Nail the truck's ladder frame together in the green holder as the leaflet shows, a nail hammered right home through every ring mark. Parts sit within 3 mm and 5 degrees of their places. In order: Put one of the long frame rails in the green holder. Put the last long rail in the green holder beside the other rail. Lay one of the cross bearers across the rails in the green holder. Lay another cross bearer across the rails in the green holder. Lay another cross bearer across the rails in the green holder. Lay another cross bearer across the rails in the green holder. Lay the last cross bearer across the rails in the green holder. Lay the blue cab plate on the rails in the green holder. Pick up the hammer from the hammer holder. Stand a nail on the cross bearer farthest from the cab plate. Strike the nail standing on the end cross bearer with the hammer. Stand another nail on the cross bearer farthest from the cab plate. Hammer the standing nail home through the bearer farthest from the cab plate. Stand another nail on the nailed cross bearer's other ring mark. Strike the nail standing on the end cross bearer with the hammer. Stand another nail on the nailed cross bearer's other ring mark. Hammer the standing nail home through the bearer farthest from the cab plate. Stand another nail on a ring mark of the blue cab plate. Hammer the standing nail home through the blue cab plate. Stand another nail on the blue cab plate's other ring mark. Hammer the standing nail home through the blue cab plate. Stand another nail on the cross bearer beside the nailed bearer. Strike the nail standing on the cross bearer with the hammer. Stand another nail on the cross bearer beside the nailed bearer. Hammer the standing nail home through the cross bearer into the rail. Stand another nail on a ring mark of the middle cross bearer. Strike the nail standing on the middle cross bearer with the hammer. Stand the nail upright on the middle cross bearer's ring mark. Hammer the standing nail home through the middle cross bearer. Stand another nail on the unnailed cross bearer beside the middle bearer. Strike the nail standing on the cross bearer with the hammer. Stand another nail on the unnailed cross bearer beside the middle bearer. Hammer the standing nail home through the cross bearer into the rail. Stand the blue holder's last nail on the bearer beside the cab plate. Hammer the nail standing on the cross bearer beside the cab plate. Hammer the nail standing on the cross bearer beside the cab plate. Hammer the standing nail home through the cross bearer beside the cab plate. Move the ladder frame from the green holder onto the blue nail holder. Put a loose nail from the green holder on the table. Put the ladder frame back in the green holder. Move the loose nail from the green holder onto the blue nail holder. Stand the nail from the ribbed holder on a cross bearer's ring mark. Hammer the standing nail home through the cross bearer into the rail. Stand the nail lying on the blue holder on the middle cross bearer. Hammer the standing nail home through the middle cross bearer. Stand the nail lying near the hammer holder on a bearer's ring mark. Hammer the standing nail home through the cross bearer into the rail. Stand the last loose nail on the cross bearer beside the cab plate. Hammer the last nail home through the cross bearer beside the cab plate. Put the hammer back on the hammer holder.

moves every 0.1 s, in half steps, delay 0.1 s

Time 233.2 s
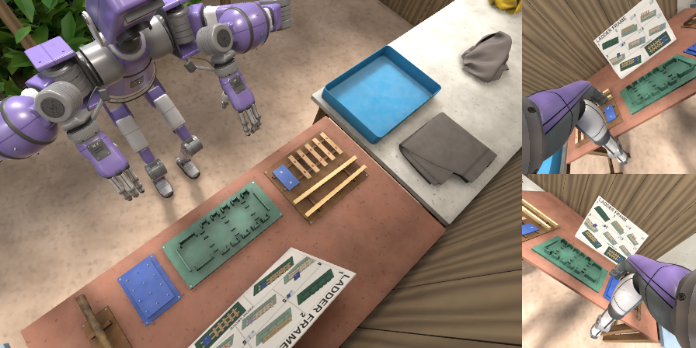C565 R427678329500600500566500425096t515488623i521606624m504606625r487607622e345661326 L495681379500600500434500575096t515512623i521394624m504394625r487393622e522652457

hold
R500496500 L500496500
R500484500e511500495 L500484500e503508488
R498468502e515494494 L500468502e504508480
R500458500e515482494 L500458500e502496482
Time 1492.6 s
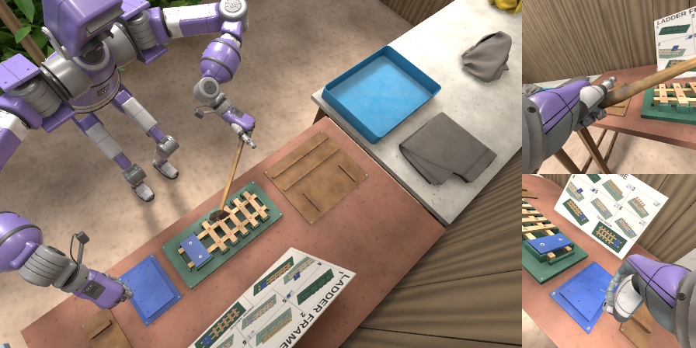C565 R428721266506600505580498440000t517540606i519551608m506544568r490541560e338673311 L502721378509592463404518522000t564403579i522463562m505459552r488459547e489671476

R566480523459490506500i501497498m500501498r500501498e534476498 L493498491514506556500e496470485
R554488520457478507500t501503498 L493496489514508556500e498482480
R542494517459472510500t500502499 L493500489514508556500e503500472
R542496517458470512500i500498499m500499501r500500501 L493502489514508556500
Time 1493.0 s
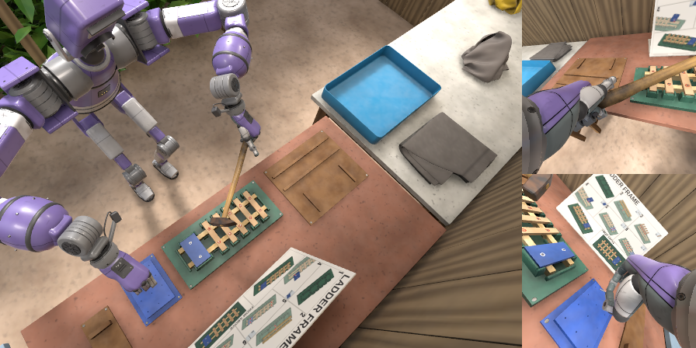C565 R440718270503597475587486454000t518540606i520551608m506545566r490542558e345669311 L499721377469592476407475526000t564403579i522462562m505459552r488459547e489667471

R540496517459470510500 L493502491512506552500
R540498518457468509500m500500502r500499502 L493504491511506549500
R540496517459470510500 L495502491508506541500
R539496514461472510500 L496502496505504529500
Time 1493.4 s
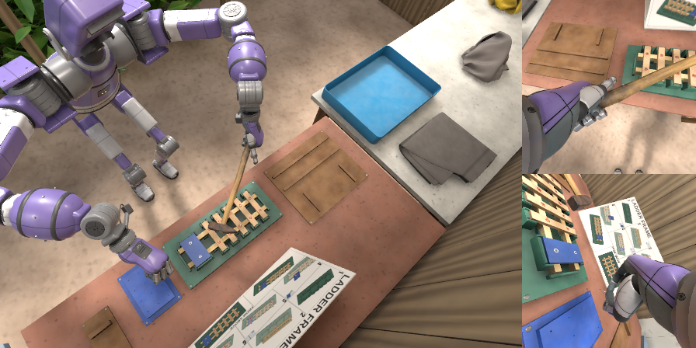C565 R449717272505585447596482480000t517540606i519551608m507544567r490541560e349669311 L497722375438578488422442525000t564403579i522462563m505459552r488459547e490670462

R538498516459470510500 L498500498
R538498516459470510500
R539498514457470509500
R539498514459470510500
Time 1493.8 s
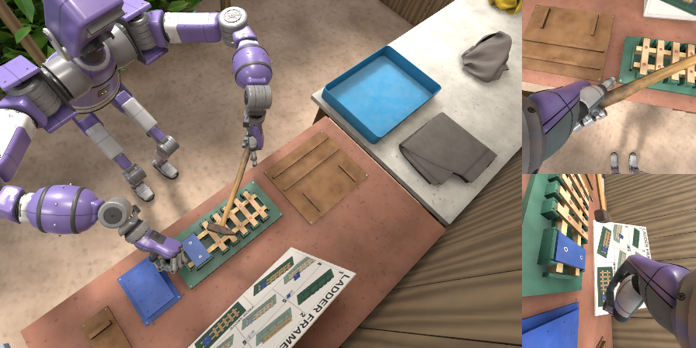C565 R458715275514565425599487507000t517540606i519551608m507544568r490541560e354670311 L496722375434574490426437524000t564403579i522462563m505459552r488459547e490670459

R535498512461472510500e522502500
R531498509465474508500e518500500
R525498509471480507500
R517500506479486506500
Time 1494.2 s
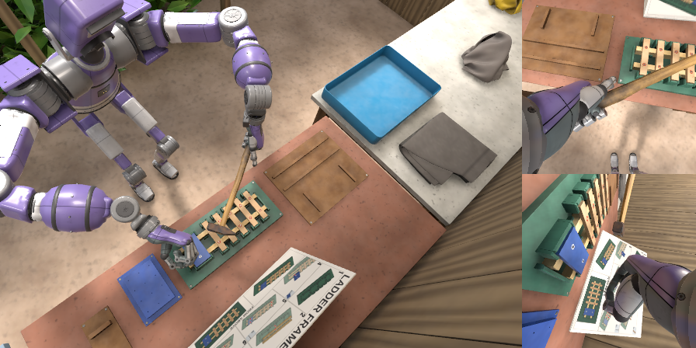C565 R465714277526545414596498528000t517540606i519551608m507544568r490541560e358671311 L496722375434574490426437524000t564403579i522462563m505459552r488459547e490670459

R510500503490492501500
hold
hold
R500498500500500500500
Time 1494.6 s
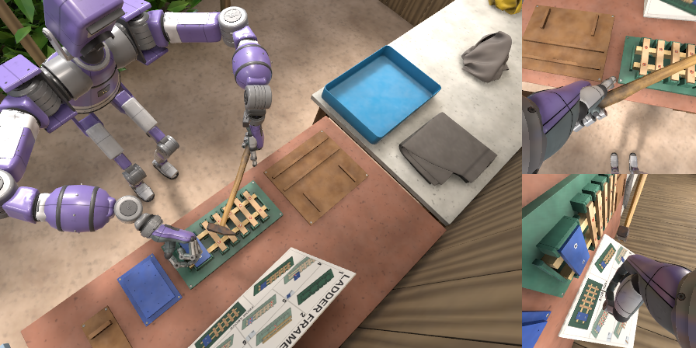C565 R467714277529541413595500531000t517540606i519551608m507544568r490541560e359672311 L496722375434574490426437524000t564403579i522462563m505459552r488459547e490670459

hold
hold
R498500500
L500498502
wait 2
R500500500
hold
R501502510498496500500 L506500499494500501500
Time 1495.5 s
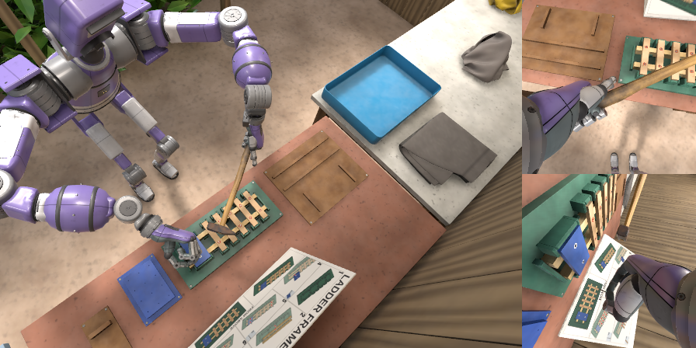C565 R467714277529541413595500531000t517540606i519551608m507544568r490541560e358671311 L496722375434574490426437524000t564403579i522462563m505459552r488459547e490670460

R503504528494490495500 L521508496492500503500
R505508547489482493500 L523510496
R507514563487476491500 L512506499
R508514573485472488500
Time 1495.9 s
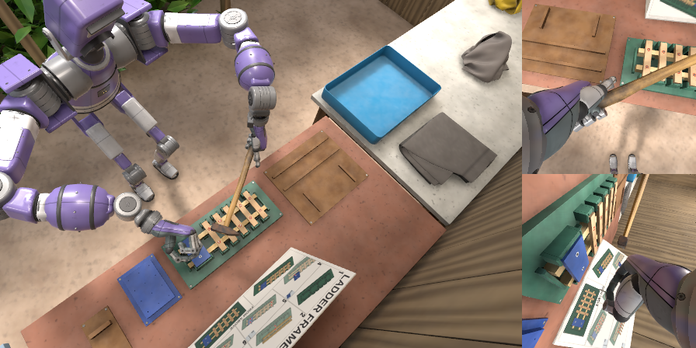C565 R468715285538535415591499540000t517540606i519551608m507544568r490541560e356676310 L500723374433573488427437525000t564403579i522462563m505459552r488459547e490672459

R510514576483470486500 L500498500
R510514570485470486500e490536499
R511516566485472488500t501503498i501497498e494536501
R518518556487478491500e506538503
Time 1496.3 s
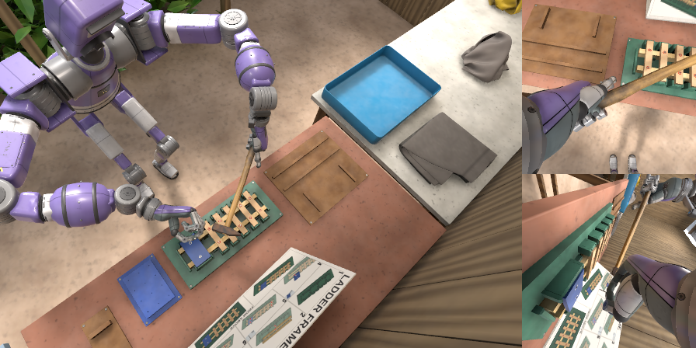C565 R471718301559522422580496559000t517540606i519551608m507544568r490541560e353685310 L500724374433573488427437525000t564403579i522462563m505459552r488459547e490672459

R528526537493486493500m500500499r500500499
R532534522496492498500t500502499
R527532507i500498499
R516524504m500500501r500500501
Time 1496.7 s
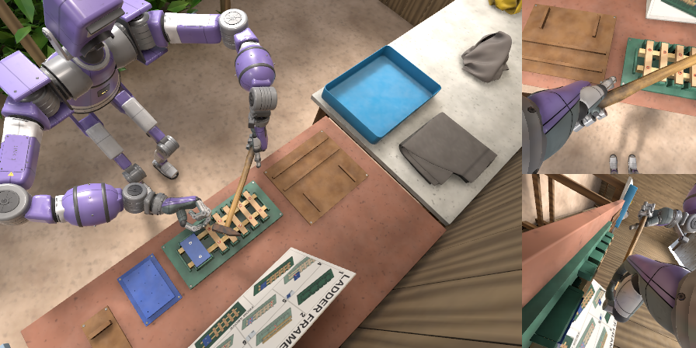C565 R477723308566515427574496567000t518540606i520551608m507544567r490541559e358692311 L500723374433573488427437525000t564403579i522462563m505459552r488459547e490672459

R506510501
hold
hold
hold
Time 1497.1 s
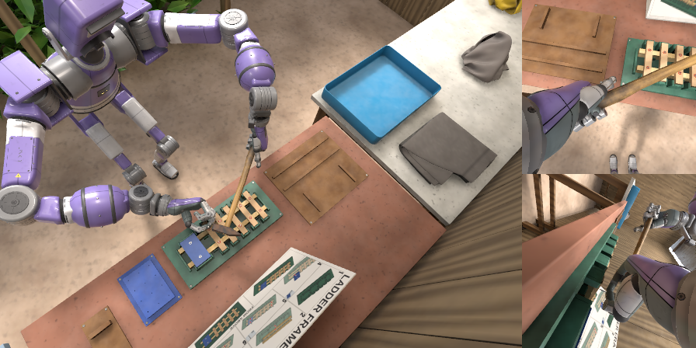C565 R478726308567515427574496567000t518540606i519551608m507544568r490541560e359693311 L500723374433573488427437525000t564403579i522462563m505459552r488459547e490672459

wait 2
R500504500
R500508502
R500512502
R500514500
R500514500
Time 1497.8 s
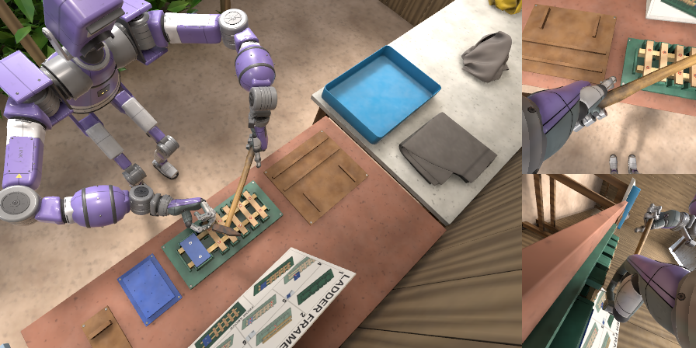C565 R478727308566515427574496567000t517540606i519551608m507544568r490541560e359695311 L500723374433573488427437525000t564403579i522462563m505459552r488459547e490672459

R500512500
hold
hold
hold
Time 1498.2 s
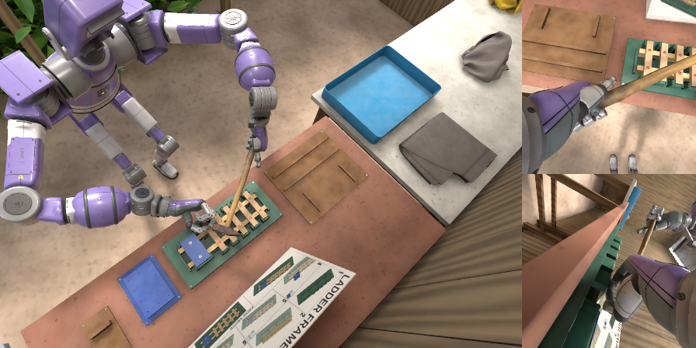C565 R478729308566515427574496567000t517540606i519551608m507544568r490541560e359695311 L500723374433573488427437525000t564403579i522462563m505459552r488459547e490672459

R500500500
hold
hold
L487510505496500502500
L475522509
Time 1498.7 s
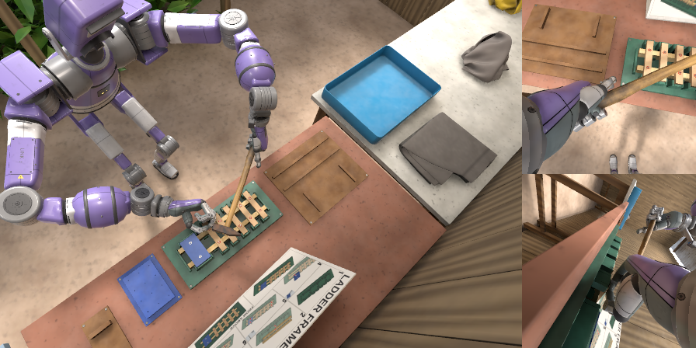C565 R478729308567515427574496567000t517540606i519551608m507544568r490541560e359695311 L499723374433573488427437525000t564403579i522462563m505459552r488459547e490672459

L473524509
L479518506
L488514503
L498510502496500500500
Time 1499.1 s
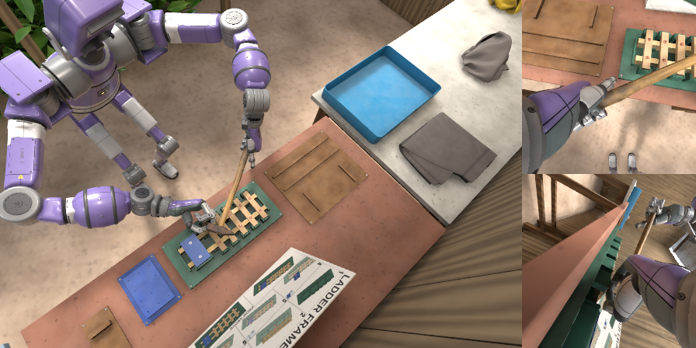C565 R478729308567515427574496567000t517540606i519551608m507544568r490541560e359695311 L494729376433573489427436525000t564403579i522462563m505459552r488459547e491674462

L500506500498500498500
L500502500500500496500
L500500500500500498500
L502500500500500500500
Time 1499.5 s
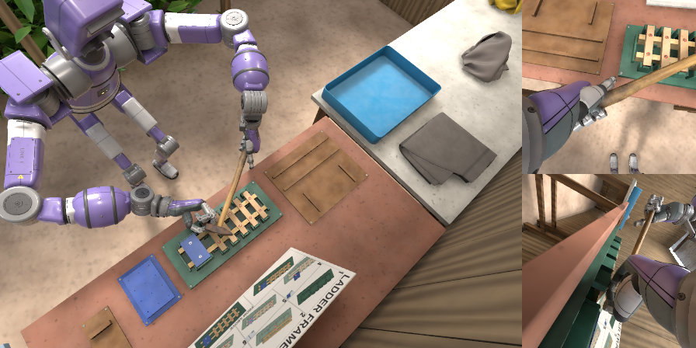C565 R478729308566515427574496567000t517540606i519551608m507544568r490541560e359695311 L494730376434575490426438524000t564403579i522462562m505459552r488459547e491674462

hold
L500500500
hold
hold
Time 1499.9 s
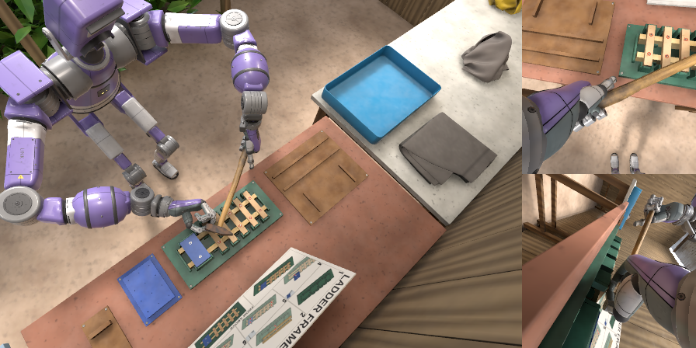C565 R478729308566515427574496567000t517540606i519551608m507544568r490541560e359695311 L494730376434574490426437524000t564403579i522462562m505459552r488459547e491674461

hold
Rt500501500i500499500
Rt500499500i500501500
Rt500498500i500502500
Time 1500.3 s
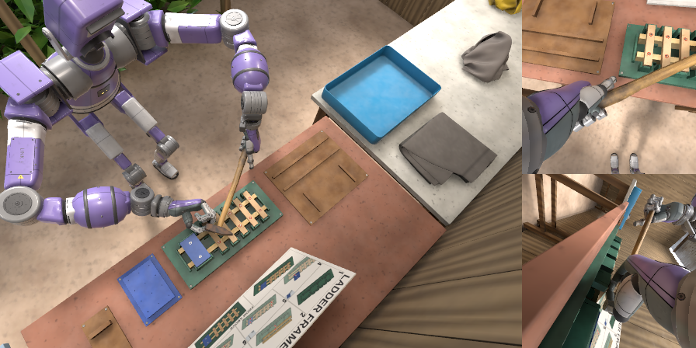C565 R478729308567515427574496567000t517540606i519551608m507544568r490541560e359695311 L494730376434574490426437524000t564403579i522462562m505459552r488459547e491674461

Rt500497500i500503500
Rt500495500i499507500m500500502r500500501
Rt500492500i498510500m500499504r500499503
Rt500494500m500499505r500499504
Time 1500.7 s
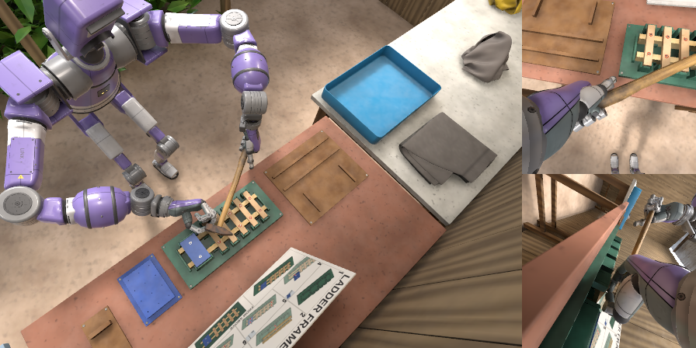C565 R478729308566515427574496567000t517536606i519556608m507544569r490541561e359695311 L494730376434574490426437524000t564403579i522462562m505459552r488459547e491674461

Rr500499504
Rm500500502
R498498504
R486496515
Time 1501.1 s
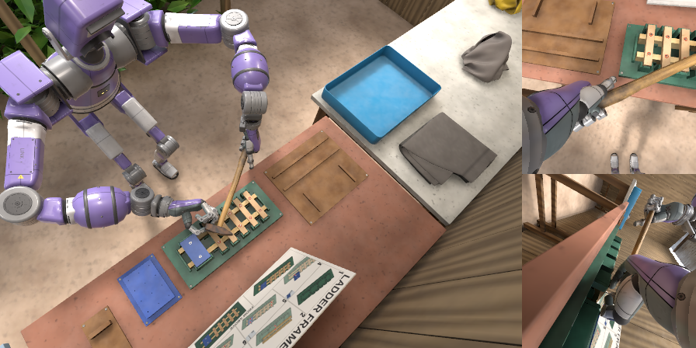C565 R478729308566515427574496567007t517531606i518563608m507543573r490540565e359695311 L494730376434574490426437524000t564403579i522462562m505459552r488459547e491674461

R477488526500500502500m500500501
R479466524495500510500
R489444511490500517500e501422492
R496440481490500519500e501412494 Le499490494
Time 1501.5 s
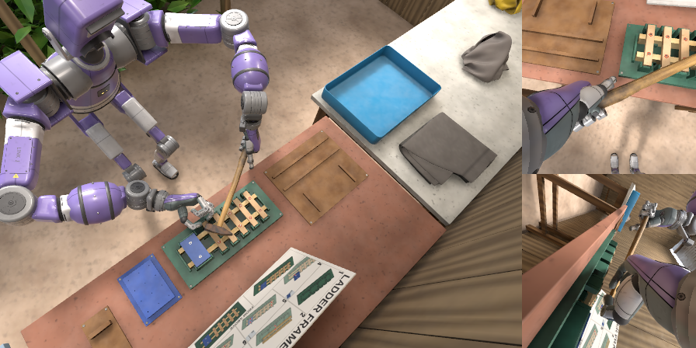C565 R474724312566516427574501567007t517531606i518563608m507543574r490540565e357687310 L494730376434574490426437524000t564403579i522462562m505459552r488459547e491674461

R499444452492500519500
R500468426
R501490418
R499506432
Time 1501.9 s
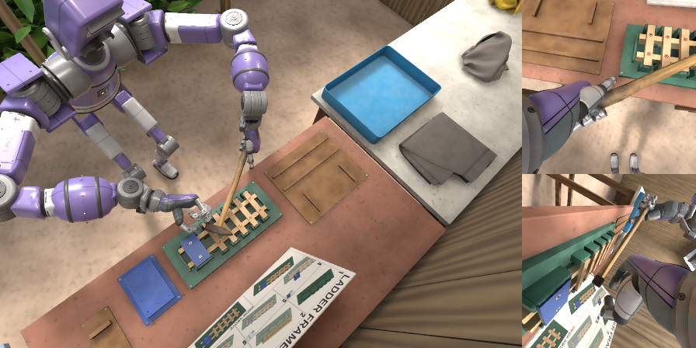C565 R474715301564519426574512567007t517531606i518563608m507543574r490540565e356677310 L494730376434574490426437524000t564403579i522462562m505459552r488459547e491674461

R501510458
R500508482
hold
hold
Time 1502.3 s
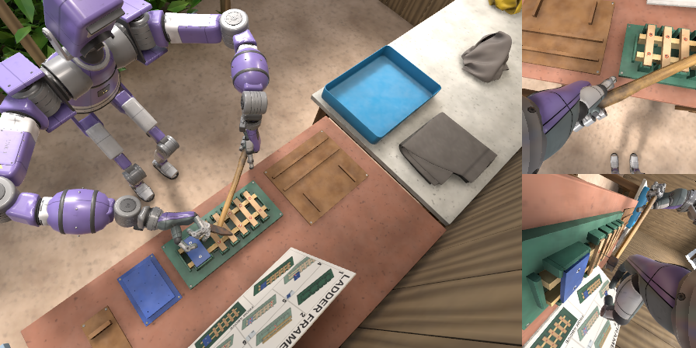C565 R474716293564519426573512567007t517531606i518563608m507543574r490540565e355679310 L494730376434574490426437524000t564403579i522462562m505459552r488459547e491674461

R500500500
hold
hold
R500504502
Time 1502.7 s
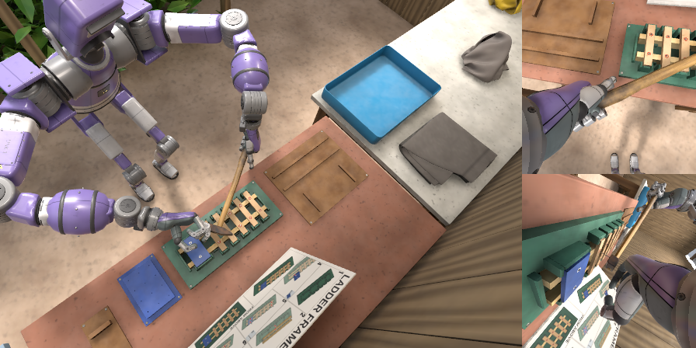C565 R474716293564519426574512567007t517531606i518563608m507543574r490540565e355679310 L494730376434574490426437524000t564403579i522462562m505459552r488459547e491674461

R500508502
R500510500
R500510500
R500510500
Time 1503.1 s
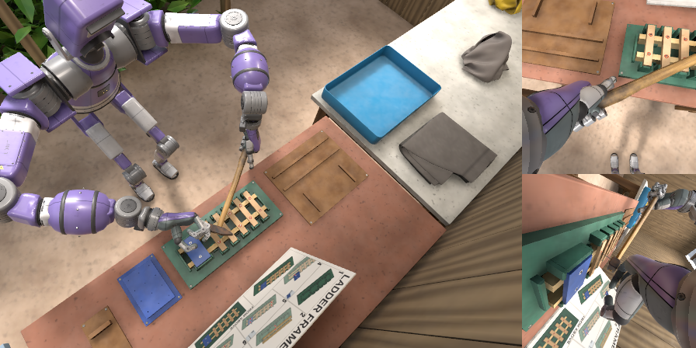C565 R474718293564519426574512567007t517531606i518563608m507543574r490540565e355681310 L494730376434574490426437524000t564403579i522462562m505459552r488459547e491674461

R500510500
R498512498498500502500
R498516498
R498520498i500499499
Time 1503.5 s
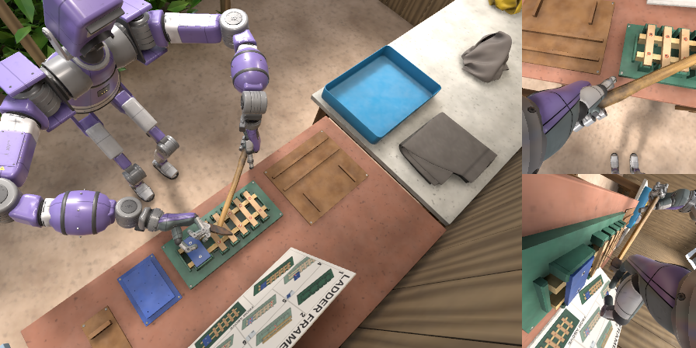C565 R474718293564519426574512567007t517531606i518563608m507543574r490540565e355682310 L494730376434574490426437524000t564403579i522462562m505459552r488459547e491674461

R498524498
R498526498
R498530498
hold
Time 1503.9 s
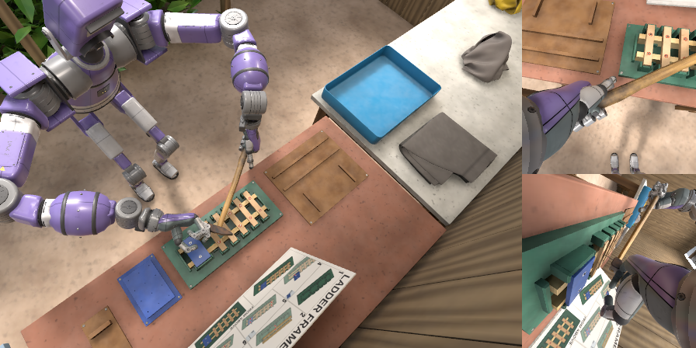C565 R474719293564520426574510567007t517531606i518563607m507543574r490540565e355683310 L494730376434574490426437524000t564403579i522462562m505459552r488459547e491674461

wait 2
Ri500499500
hold
R498530498
hold
R498534496
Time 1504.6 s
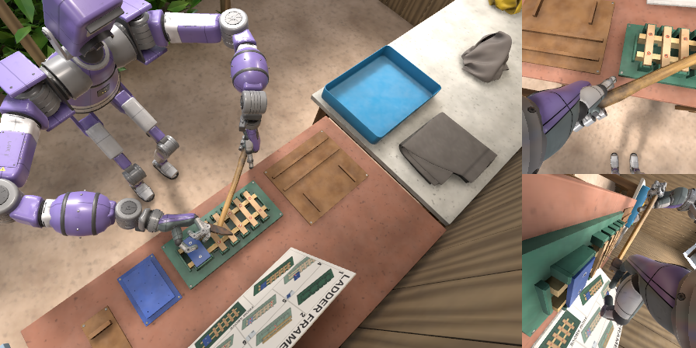C565 R474719293564520426574509567007t517531606i518563608m507543574r490540565e355683310 L494730376434574490426437524000t564403579i522462562m505459552r488459547e491674461

R496536496
R496538496
R496536496
R496538496
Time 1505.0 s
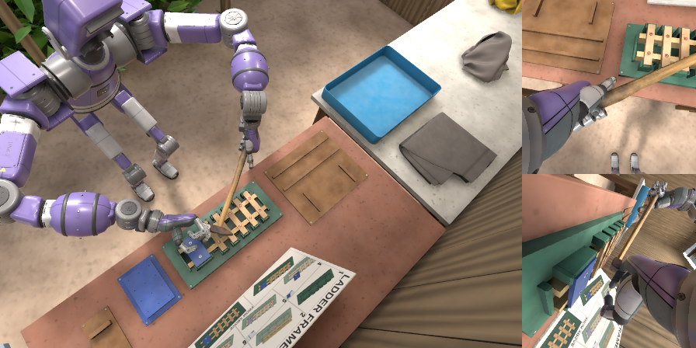C565 R474720293565520426574508567007t517531606i518563608m507543574r490540565e355684310 L494730377434574490426437523000t564403579i522462562m505459552r488459547e491674461

hold
R498540496
R498542496i501498500
R496542496
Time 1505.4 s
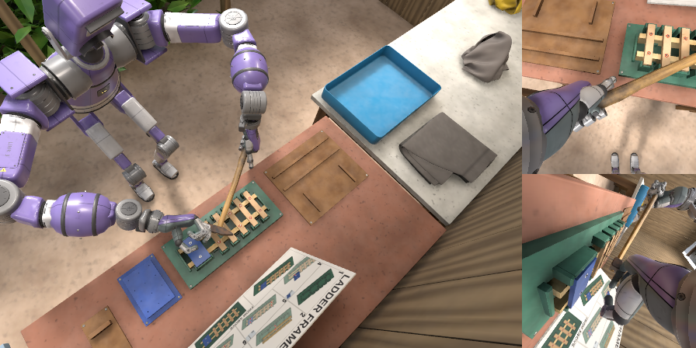C565 R474720293565520426574507567007t517531606i518563608m507543574r490540565e355685310 L494730377434574490426437523000t564403579i522462562m505459552r488459547e491674461

hold
Ri501497500
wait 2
R496544496
R496548496
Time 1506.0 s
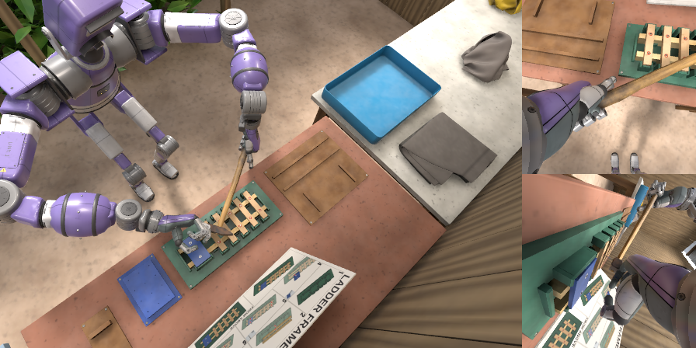C565 R474720293565521427574507567007t517531606i518563608m507543574r490540565e355685310 L494730377434574490426437523000t564403579i522462562m506459552r488459547e491674461

R497550494i501497499
R497552494
R497552494
R495554493
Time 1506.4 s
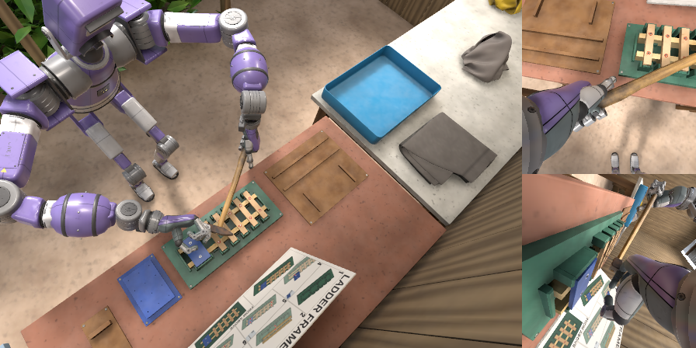C565 R474720293565521427574506567007t517531606i518563608m507543574r490540565e355686310 L493730377434575490426437523000t564403579i522462562m506459552r488459547e490673461

R495556493
hold
R497556494i501496499
hold
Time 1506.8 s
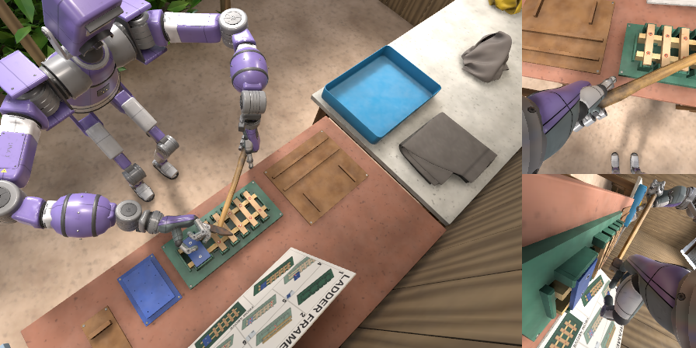C565 R474720292565521427574505567007t517531606i518563608m507543574r490540565e355686310 L493730377434575490426437523000t564403579i522462562m506459552r488459547e490673461

hold
R506476503e508466499
R517396512e512412501
R528326519
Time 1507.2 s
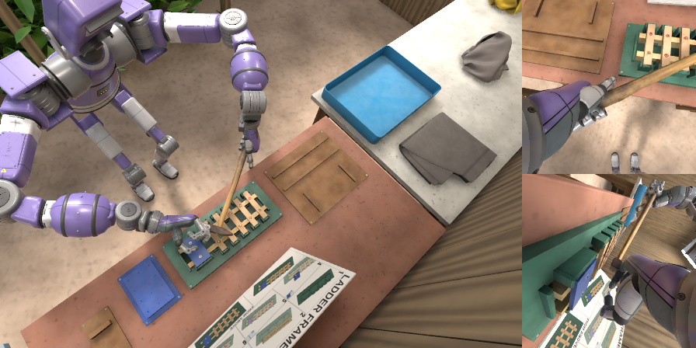C565 R475716293564523427574509567006t517531606i518560607m507543574r490540565e356678310 L494730376434574490426437523000t564403579i522462562m505459552r488459547e491674461

R518352520i500502500
R505430509i500501501
R499496492502506500500t500505500i500496501
R492522481506512501500
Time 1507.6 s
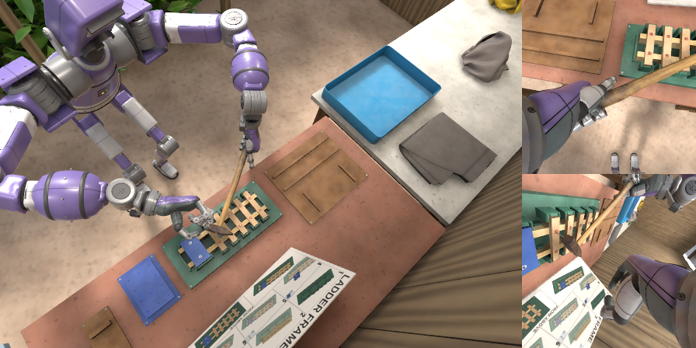C565 R478692295564519425574512566006t517531606i518561608m507543574r490540565e357663312 L494730377434574490426437523000t564403579i522462562m505459552r488459547e491674461

R483532472510518499500i500495500
R478542465516526500500t501503500i501495500
R474550459518530500500i501495500
R475550457516530500500t500502500
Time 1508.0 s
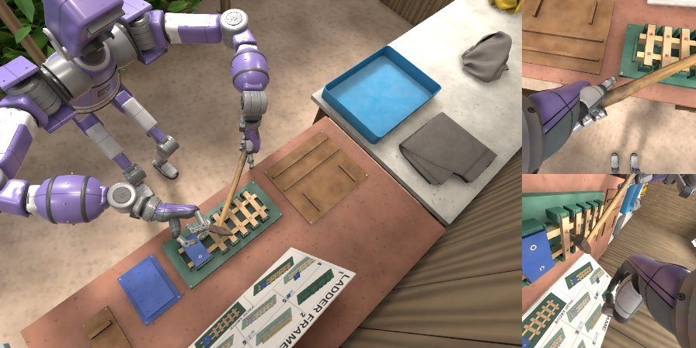C565 R474700289551527418584507555000t518536607i519554608m507543574r490540565e357669311 L494730376434574490426437523000t564403579i522462562m505459552r488459547e491674461

R476548459516528500500t500503500
R478546461516526500500t500504500e504514498
R481538468514522502500t500504500
R486528476510518501500t500500499i500499499
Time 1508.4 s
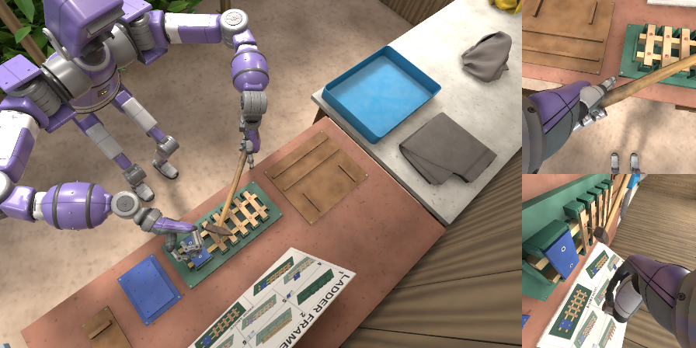C565 R468711280534537414593501537000t518539607i519552609m507543574r490540565e358673310 L494730376434574490426437523000t564403579i522462562m505459552r488459547e491674461

R491518487506510501500t500502498i500496498m500500498r500501499
R496508496502504500500m500500497r500501498
Rt501506497i501494496m500500497r500500497
Rt500502499i500498499m500500497r500500497
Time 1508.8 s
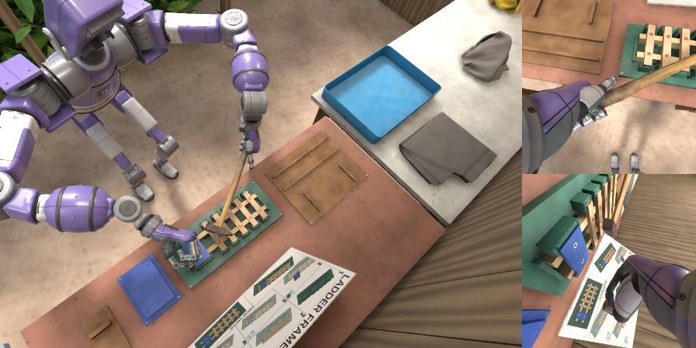C565 R467714277528541413595500531000t518539606i519551608m507543572r490541564e358674310 L494730376434574490426437524000t564403579i522462562m505459552r488459547e491674461

Rm500500497r500500497
Rm500500497r500501498 L500486500
L500468500
L500452500e498472498
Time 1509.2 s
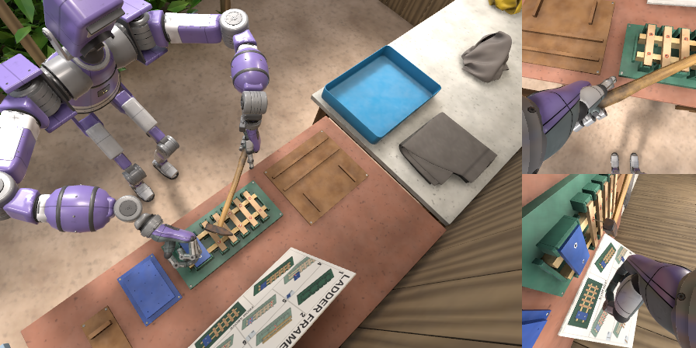C565 R467714277528541413595500531000t517539606i519551608m507543569r490541561e358674310 L494728376434574490426437523000t564403579i522462563m505459552r488459547e490672461

L500444500498502500500e496472496
L504446498493502491500
L511456495484500480500
R500498500 L513456495477498467500
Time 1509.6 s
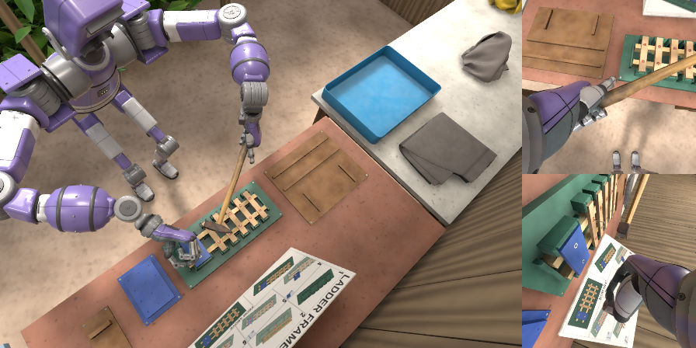C565 R467714277528541413595501531000t517539606i519551608m507543568r490541561e358674310 L495718376438578490423441524000t564403579i522462563m505459552r488459547e489667462

L508456497475496457500
L504454498475496449500
Rt500501499i500499499 L502456498476496447500e490474535
L502458498474494447500
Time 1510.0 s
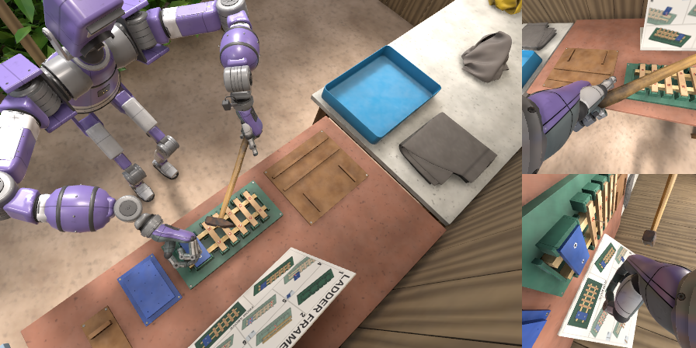C565 R467714277528541413595500531000t517539606i519551608m507543568r490541561e358674310 L498709375467592477408474529000t564403579i522462563m505459552r488459547e488661470

L502458498473494449500
Ri501499499 L502458500476496447500
L502460498476496447500
L502462496476494447500e504516500
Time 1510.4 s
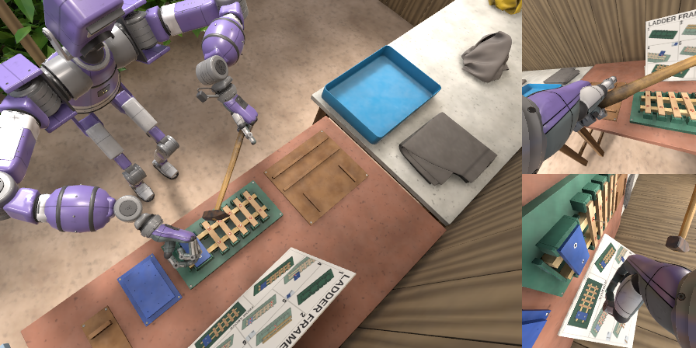C565 R467714277528541413595500531000t517539606i520551608m507543568r490541561e358674310 L500700374506592462405517526000t564403579i522462563m505459552r488459547e487660474

L504462498475494449500e505520494
L504462498475496449500
Ri500498499 L504464496475496449500
L502470496479496457500
